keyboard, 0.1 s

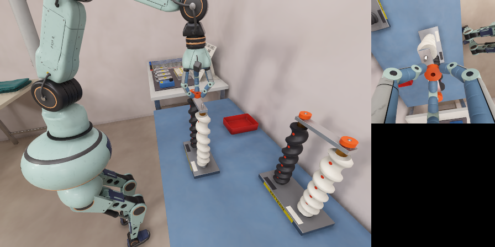R 24 244 554, 0 100 0, -86 0 51, 26, tips 0 -21 146, 17 10 146, -19 11 146. Base. Camera 619, -4 56 83, 100 7 0

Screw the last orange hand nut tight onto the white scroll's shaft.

> d5 f3 s4 x15
